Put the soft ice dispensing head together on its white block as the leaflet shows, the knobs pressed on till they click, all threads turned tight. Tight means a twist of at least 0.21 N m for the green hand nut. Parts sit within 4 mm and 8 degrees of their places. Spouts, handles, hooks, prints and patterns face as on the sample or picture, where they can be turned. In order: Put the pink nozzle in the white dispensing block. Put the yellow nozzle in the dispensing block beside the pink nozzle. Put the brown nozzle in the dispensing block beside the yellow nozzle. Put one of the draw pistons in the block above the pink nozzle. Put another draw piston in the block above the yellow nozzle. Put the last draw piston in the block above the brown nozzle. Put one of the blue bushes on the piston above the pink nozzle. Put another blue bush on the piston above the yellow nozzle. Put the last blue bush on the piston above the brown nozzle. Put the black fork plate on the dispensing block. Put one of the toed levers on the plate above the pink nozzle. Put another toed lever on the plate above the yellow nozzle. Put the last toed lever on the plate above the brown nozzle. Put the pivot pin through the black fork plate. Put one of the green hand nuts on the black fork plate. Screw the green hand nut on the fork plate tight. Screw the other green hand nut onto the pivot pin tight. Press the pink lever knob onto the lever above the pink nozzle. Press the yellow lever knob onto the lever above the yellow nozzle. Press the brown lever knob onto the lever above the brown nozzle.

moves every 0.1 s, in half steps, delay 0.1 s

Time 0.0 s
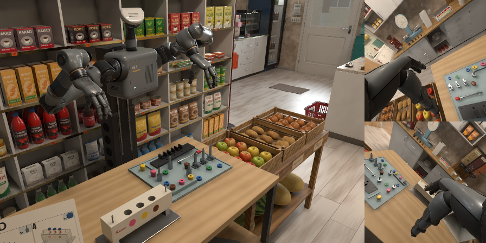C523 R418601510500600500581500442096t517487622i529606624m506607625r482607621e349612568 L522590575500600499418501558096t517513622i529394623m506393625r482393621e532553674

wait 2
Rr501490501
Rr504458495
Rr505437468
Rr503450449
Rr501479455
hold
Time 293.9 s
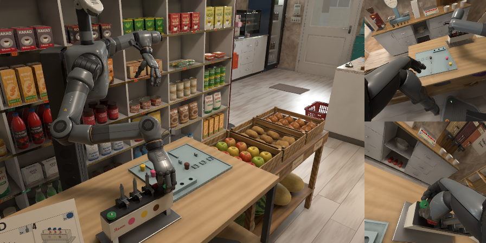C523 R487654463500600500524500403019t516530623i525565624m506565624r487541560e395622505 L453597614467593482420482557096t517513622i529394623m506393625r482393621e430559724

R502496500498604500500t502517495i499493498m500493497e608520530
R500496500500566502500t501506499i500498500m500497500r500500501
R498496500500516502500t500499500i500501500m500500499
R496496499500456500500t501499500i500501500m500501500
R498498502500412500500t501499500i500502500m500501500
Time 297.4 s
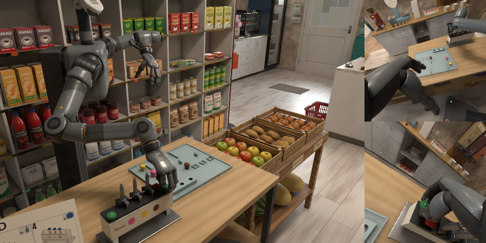C523 R487654463500600499553499415018t516531623i525564624m506565624r487541558e386618502 L453597614467593482420482557096t517513622i529394623m506393625r482393621e430559724

R500498498498556500500
R500498498498558500500
R500498500500556500500e553514510
R498498498500556500500
R498498498500556502500
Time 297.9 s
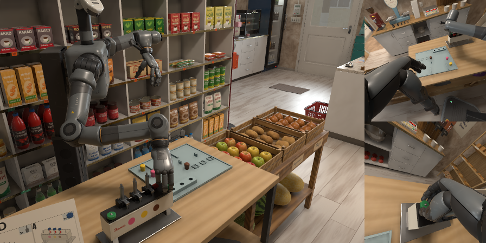C523 R487654463500600499498499400018t516531623i525564624m506565624r487542557e399623506 L453597614467593482420482557096t517513622i529394623m506393625r482393621e430559724

R498498500500556502500
R498498500500552500500
R496498499500532500500
hold
R498498502
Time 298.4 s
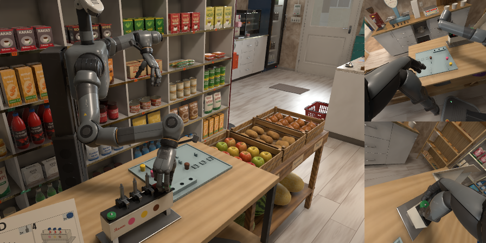C523 R487654463499600498463498407018t516531623i525564624m506565624r487542557e410625509 L454597614467593482420482557096t517513622i529394623m506393625r482393621e430559724

hold
R498498500500500500500
hold
hold
hold
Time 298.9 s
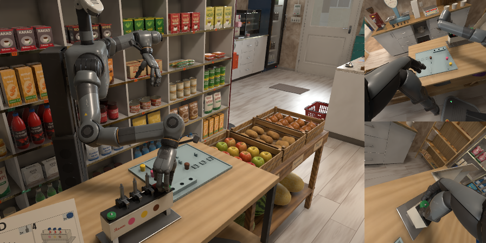C523 R487654463499600498462498407018t516531623i525564624m506565624r487542557e411625509 L453597614467593482420482557096t517513622i529394623m506393625r482393621e430559724

R498498500500500500500
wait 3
Rt508540480i498480492m500480490r500501499
Rt503521493i499490497m500490496
Rt499500500i500500501m500499500r500499500
Rt499499500i500501500m500501500r500499501
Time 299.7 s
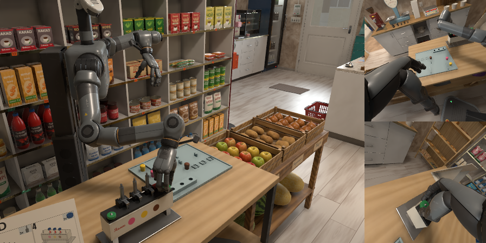C523 R487654463499600498462498407020t517529623i525565625m506566624r486543556e411625509 L453597614467593482420482557096t517513622i529394623m506393625r482393621e430559724

Rt499499500i500501500m500502500
Rt500499499i500502499
Rt500498500i500503500m500503500
Rt500497500i500504500m500503500
Rt500498500i500502500m500502500
Rt500497500i500499500m500499500r500499503
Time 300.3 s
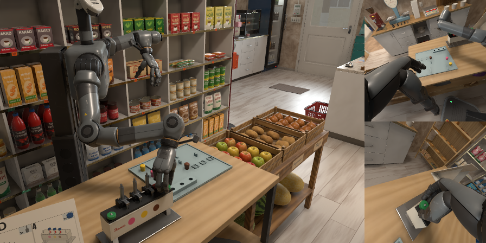C523 R487654462499600498463498407029t516525623i526570624m506570624r487542557e411625509 L453597614467593482420482557096t517513622i529394623m506393625r482393621e430559724

Rt500499500i500499500m500499500r500499505
Rr500498506
Rt501500500r500499506
R500500500500476500500
R498500500500442500500
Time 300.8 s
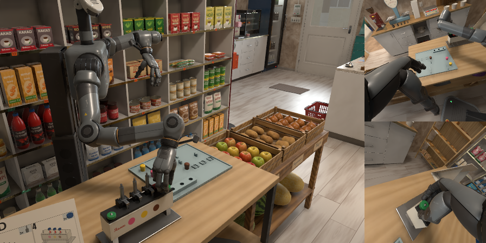C523 R487654463499600498469498405029t517524623i526569624m506569624r487540565e409625509 L453597614467593482420482557096t517513622i529394623m506393625r482393621e430559724

R496498501500422500500r500500501
R496498501500418500500e413476474
R498498500502416498500
R500498500502416498500
R500498500500416500500t500504500i500496500m500495500
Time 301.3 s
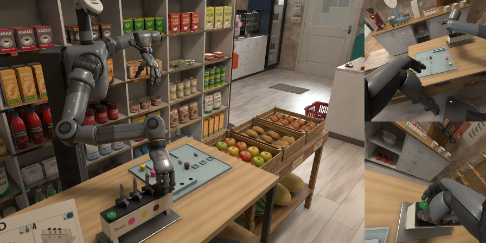C523 R486654463499600499542499409029t517524623i526569624m506569624r487540566e388619503 L453597614467593482420482557096t517513622i529394623m506393625r482393621e430559724

R500498500500416500500e443456477
R500498500500438498500t500504500i500496500m500495500
R500498500500472498500t500501500i500496500m500501500
Rt500509498i500495499m500496498
Rt502526491i499487496m500487495r500501498
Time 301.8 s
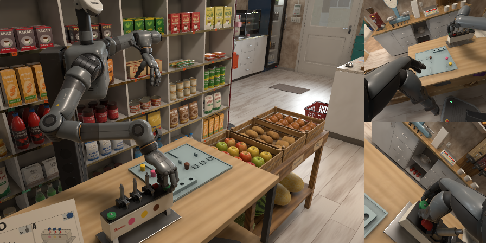C523 R486654463499600499577500436021t517528623i525565625m506565624r487540566e380612500 L453597614467593482420482557096t517513622i529394623m506393625r482393621e430559724

Rt504537484i499482493m500482492r500500497
R500498500500514498500t504530488i499486495m500486494r500500497
R500498500500536498500t504530488i499485495m500485494r500500497
R500498500500550500500r500500497
R502500500500556502500t505532487i499484494m500483493r500500497
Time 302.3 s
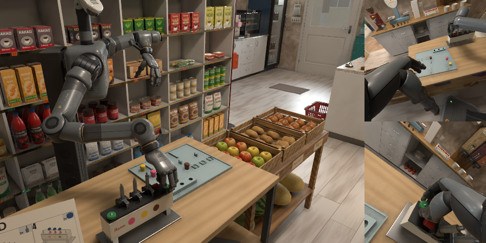C523 R487654463500600499556499417018t516529623i525564624m506564624r487540561e383616502 L453597614467593482420482557096t517513622i529394623m506393625r482393621e430559724

R500500500500556500500r500500497
R500498500500556500500t505534485i499483494m500482492e543518508
R500500500500556502500t506538482i498481493m500481491r500501498
R500500500500556502500t507541479i498478491m500479489r500501498
R500498502500556500500
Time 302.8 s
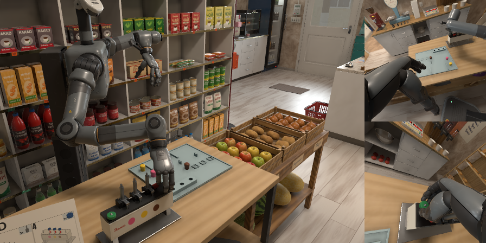C523 R487654463500600499512499401018t516530623i525564624m506564624r487541558e396622505 L453597614467593482420482557096t517513622i529394623m506393625r482393621e430559724

R500500502500554500500r500501499
R500500502500554500500
R500498502500554500500
R500498502500540502500
R498498502500518502500e520498502
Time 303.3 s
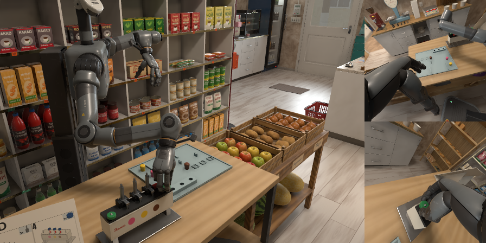C523 R487654462499600498465498406018t516530623i525564624m506564624r487542557e410625510 L453597614467593482420482557096t517513622i529394623m506393625r482393621e430559724

R498498502500504500500
hold
Rt507540481i498479492m500480490r500501500
Rt503520493i499490497m500490496
Rt500499500i500499500m500499500r500499500
Ri500501500m500501500r500499500
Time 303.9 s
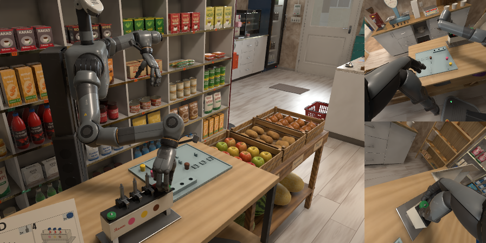C523 R487654462499600498463498407020t516529623i525565625m506565625r486543557e411625509 L453597614467593482420482557096t517513622i529394623m506393625r482393621e430559724

Rt500499500i500501500m500501500
Rt500499500i500502500m500501500
Rt500498499i500503499m500503499
Rt500496500i500504500m500504500r500499504
Ri500503500m500503500r500499505
Rt500499501i500501500m500501500r500499505
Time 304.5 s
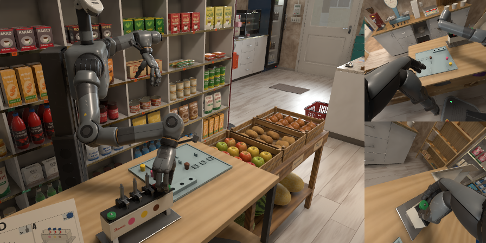C523 R487654463499600498464498407029t516525623i526570625m506570625r487541559e410625509 L453597614467593482420482557096t517513622i529394623m506393625r482393621e430559724

Ri500499500r500499506
Rm500499500
Rt501500500r500500503
R500500500500478500500
R500500500500444500500
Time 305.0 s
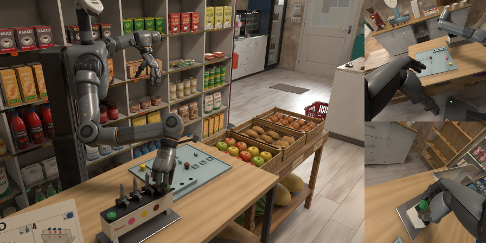C523 R487654463499600498465498406029t517524624i526569625m506569625r487540566e409625509 L453597614467593482420482557096t517513622i529394623m506393625r482393621e430559724

R498500500500424500500e420482473
R496498499500418500500
R498498500502416500500
R500498500502416498500i500499500m500499500e426466480
R502498500500416498500t500505500i500495500m500495500
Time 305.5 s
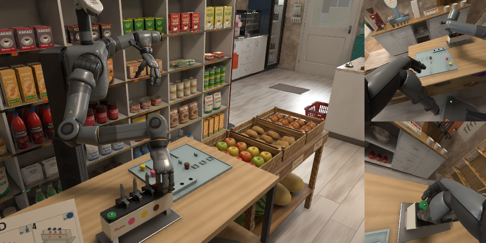C523 R486654463499600499535500406029t517524624i526569625m506569625r487540566e388618503 L453597614467593482420482557096t517513622i529394623m506393625r482393621e430559724

R500498500500416498500
R500498500500438498500t500505500i500495500m500495500
R500498500500472498500t500501500i500499500m500499500
Rt501518494i499491497m500492496r500500499
Rt503534486i499483494m500484492r500500497
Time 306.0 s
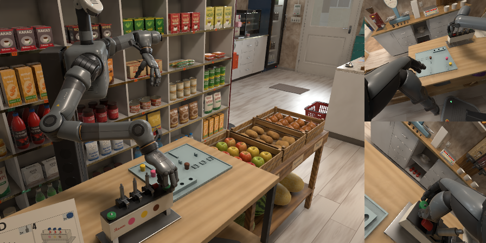C523 R486654462500600499577500436022t517527624i525565625m506565625r487540566e380612500 L453597614467593482420482557096t517513622i529394623m506393625r482393621e430559724

Rt505543478i498478491m500479489
R500498500500514500500t505538482i498481492m500482491r500500497
R500498500500536500500t506540479i498479491m500480490r500500497
R502498498500552500500t506537482i498481492m500481491r500500497
R502498500500556500500t505531487i499484494m500485493r500500497e535522508
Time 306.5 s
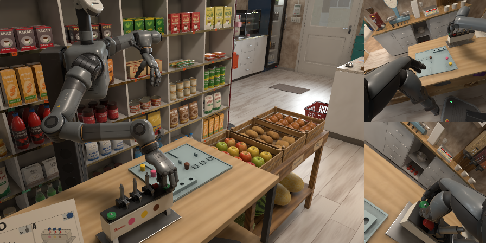C523 R487654463500600499560500420018t516530623i525563624m506564624r487540561e383616502 L453597614467593482420482557096t517513622i529394623m506393625r482393621e430559724

R500498500498556500500r500500497
R500498500498556500500t506535484i499482494m500482492
R500498500500556502500t506534485i499483494m500483492r500501498
R500498500500554502500t505529488i499485495m500485494
R500498500500554500500r500501499
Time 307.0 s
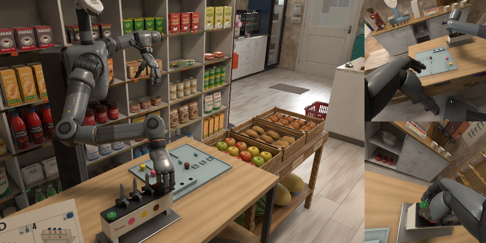C523 R487654463499600499518499402018t516530623i525564624m506565624r487541558e396622505 L453597614467593482420482557096t517513622i529394623m506393625r482393621e430559724

R498498500500556500500r500501499e555512512
R498498502500556500500t506529488m500485493r500501499
R498498502500554500500r500501499
R500498502500540502500
R500498502500518502500t505533485i499482493m500483492
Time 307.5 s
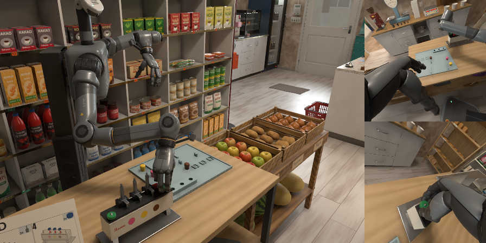C523 R487654462500600499467498405018t517530623i525564625m506565624r486542556e410625509 L453597614467593482420482557096t517513622i529394623m506393625r482393621e430559724

Rt505531487i499483494m500484493
R498498502t506534484i498481493m500482492
Rt506537483i498480492m500481491
Rt503519494i499490497m500491496
Rt500499500i500501500m500500501
Rt500499500m500501500
Rt500499500i500501500m500501500
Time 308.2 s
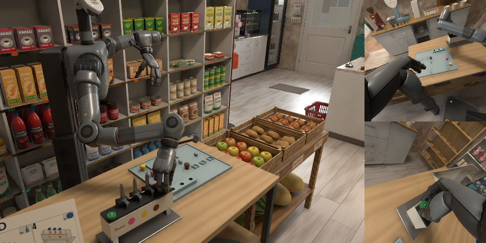C523 R487654463499600498463498407022t516528623i525566625m506567625r486543556e411625509 L453597614467593482420482557096t517513622i529394623m506393625r482393621e430559724

Rt500499500i500501500m500502499
Rt500497500i500503500m500503500
Rt500496500i500503500m500503500
Rt500498500m500501500
Rt500499500r500499504
Rr500497506
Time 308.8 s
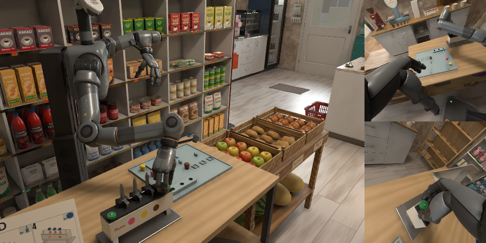C523 R487654463499600498464498407029t516524623i526570625m506570625r487542557e410625509 L453597614467593482420482557096t517513622i529394623m506393625r482393621e430559724

Rr500498508
Rt501500500
R500500500500478500500r500500504
R500500500500444500500
R498498500500424500500e418480473
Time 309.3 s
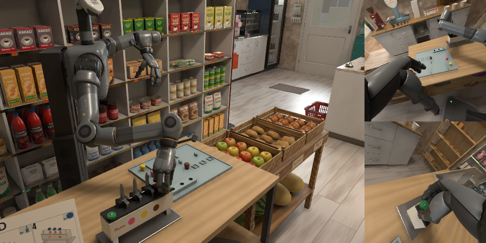C523 R487654463499600498490498401029t517524623i526570625m506569625r487540566e405624508 L453597614467593482420482557096t517513622i529394623m506393625r482393621e430559724

R496498499500418498500r500500501
R498498500502416498500
R500498500502416500500i500499500m500499500
R502498500500416500500t500504500i499494500m500495500e435460478
R500500500500416498500m500495500
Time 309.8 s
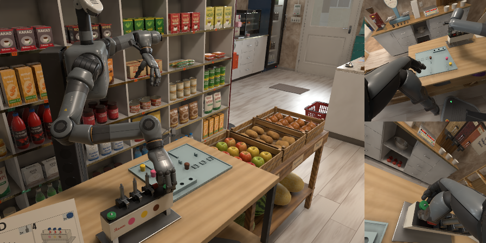C523 R487654463499600499556500417027t517525623i525568625m506568625r487540567e385616501 L453597614467593482420482557096t517513622i529394623m506393625r482393621e430559724

R500498500500438498500t500504500i499494500m500495500
R500498500500472498500t500499500i500498500m500499500
R500498500t501517495i499490496m500492496r500500499
Rt503532487i499482493m500485492r500500497
Rt503532487m500485493
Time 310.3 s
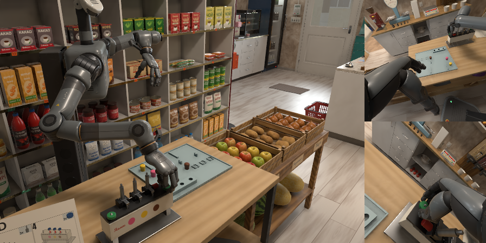C523 R487654463499600499577500436019t518528623i525563624m506564624r487540565e380612500 L453597614467593482420482557096t517513622i529394623m506393625r482393621e430559724

R500496502500514500500t503536484i498481493m500484492r500500497
R500498500500536500500t503534485i499482493m500484493r500500497
R500498500500550500500t503531488i499483494m500485494r500500497
R500498500498556500500t505535485i499482493m500483493r500500497
R500498500498556500500t506529489i499485495m500486494r500500497e539520509
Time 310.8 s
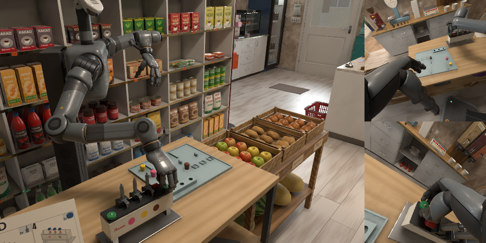C523 R487654463500600499552499415018t514529623i525563624m506565624r487540561e385617502 L453597614467593482420482557096t517513622i529394623m506393625r482393621e430559724

R498498500500556500500
R498498500500556500500t508531487i499485494m500484492r500501498
R498498500500556500500t509535484i499482493m500482491
R498498502500546502500t510538481i498480492m500480490r500501499
R498498502500530502500t511540480i498480492m500479490r500501499
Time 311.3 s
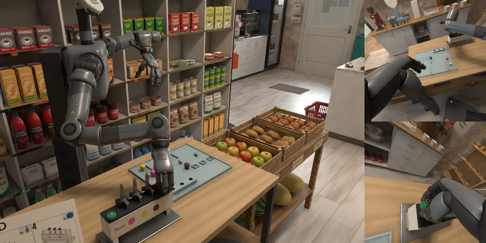C523 R487654463500600499505499400018t512530622i525562624m506565624r487541558e398622505 L453597614467593482420482557096t517513622i529394623m506393625r482393621e430559724

R496498501500522500500r500501499
R496498501500520500500t512540480r500501499
R496498501500520500500
R496498501500520500500e518500501
R496498501502518500500t513540479
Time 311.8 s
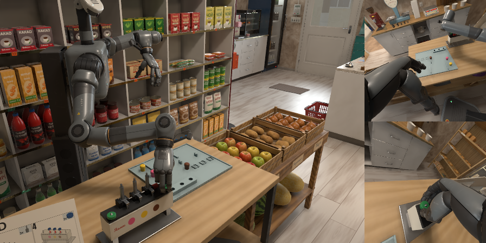C523 R487654462500600498486498401017t512530622i525562624m506565624r486542556e403624507 L453597614467593482420482557096t517513622i529394623m506393625r482393621e430559724

R496498501502518500500
R496498501500520500500
R495498503500520502500
R496498501500520502500t514540479i498479491
R498498502500500500500
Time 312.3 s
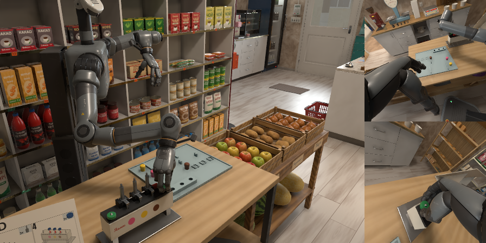C523 R487654462499600498470498405017t513530622i525563624m506565624r486542556e408624508 L453597614467593482420482557096t517513622i529394623m506393625r482393621e430559724

hold
hold
hold
hold
R496498501t513537482i498480492m500481490
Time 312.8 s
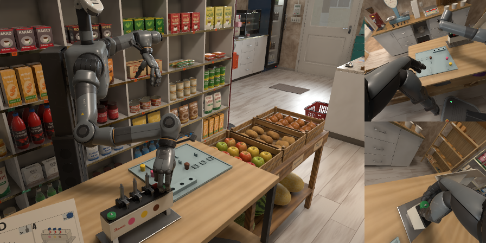C523 R487654462500600498474498403018t515530623i525563624m506565624r486542556e407624508 L453597614467593482420482557096t517513622i529394623m506393625r482393621e430559724

R494498501t506518494i499491497m500491496
Rt499500500i500501500m500500501
Rt499499500m500501500
Rt500499500i500501500m500501500
R496496501500500500500t501499500i500501500m500502500
R495482505500494500500t500497500i500503500m500504500
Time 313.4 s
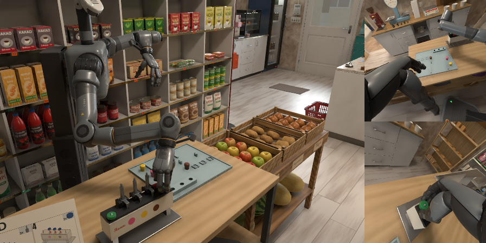C523 R486654463500600498473498404024t514527623i525567625m506567625r486542556e407624508 L453597614467593482420482557096t517513622i529394623m506393625r482393621e430559724

R494466513500488500500t501490500i501509500m500509500r500499504
R491460529500480500500t502490500i501511499r500498506
R487464540500470500500t502498501i500502500m500500499r500498507
R485472550502464500500t501501501i500499500m500499500r500499506
R484480556502462502500r500500504e450496495
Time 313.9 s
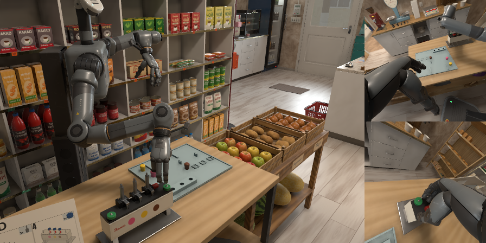C523 R484645471500600498495498400037t516520624i526574625m506573624r487540564e399624507 L453597614467593482420482557096t517513622i529394623m506393625r482393621e430559724

R481490560500462502500t501500500e448494497
R481496560500462500500r500500501e447496500
R481500560502464500500e450498505
R481502560502464500500e452494505
R481506560502462500500
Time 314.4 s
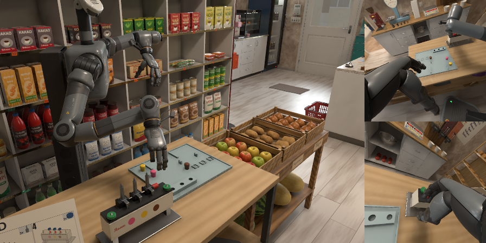C523 R479644487500600498530498405037t517520624i526574625m506574625r487540566e385623507 L453597614467593482420482557096t517513622i529394623m506393625r482393621e430559724

R481510560502462500500
R483514560502464500500
R483514558502464500500
R481518558502462500500e453480502
R482522556502462500500e453476500
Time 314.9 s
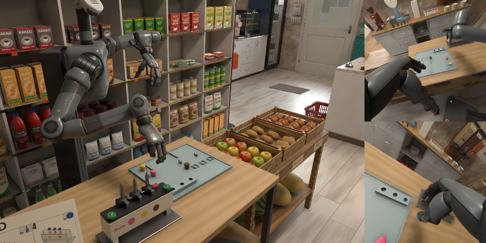C523 R474647503499600499561499421037t517520624i526574625m506574625r487540566e372619509 L453597614467593482420482557096t517513622i529394623m506393625r482393621e430559724

R482526556502462500500e457476502
R484528554502464500500
R485532550502464500500
R485536548502462500500
R488540545502462500500
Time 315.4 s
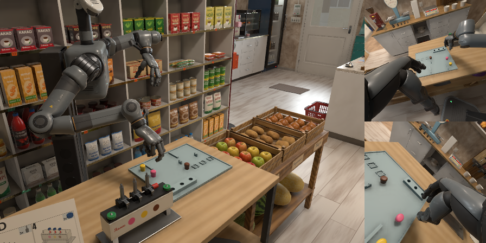C523 R470656518499600500585501447037t517520624i526574625m506574625r487540566e361613509 L453597614467593482420482557096t517513622i529394623m506393625r482393621e430559724

R489542537502464500500
R491544527502468500500
R495540517502474500500e491482492
R498536512502484500500e496488491
R499530506502492500500
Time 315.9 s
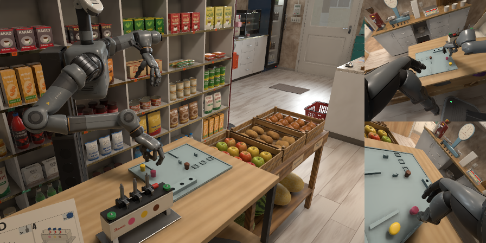C523 R468666524498600500596502471037t517520624i526574625m506574625r487540566e359609508 L453597614467593482420482557096t517513622i529394623m506393625r482393621e430559724

R500518502500496500500
hold
hold
hold
Re494510513
Re487532536
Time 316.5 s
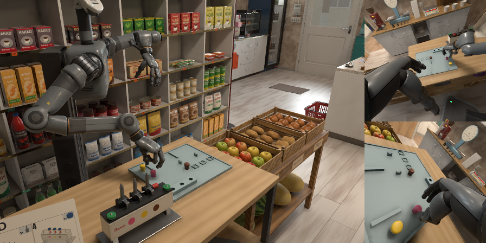C523 R468669525498600500596502473037t517520624i526574625m506574625r487540566e358610509 L453597614467593482420482557096t517513622i529394623m506393625r482393621e430559724

Re484546554
R500498500e485548560
Re490544563
R500500500500500500500e494542564
Re497536558
